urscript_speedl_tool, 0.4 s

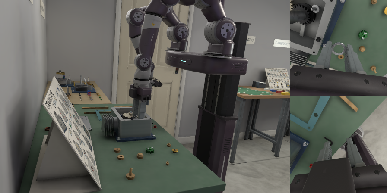R 27 347 1294, 1 100 0, 38 0 92, 38. L -4 294 912, -1 100 -1, 56 -1 -83, 32. Base. Camera 426, 2 23 97, 100 -8 0

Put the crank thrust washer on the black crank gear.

speedl(in_tool([0.000, 0.001, 0.000, 0.00, 0.00, 0.00]), a=5) # right
rq_move(152) # right
speedl(in_tool([0.075, -0.168, -0.074, 0.00, 0.01, 0.40]), a=5) # left
rq_move(184) # left
set_base([0.000, 0.000, 0.000])
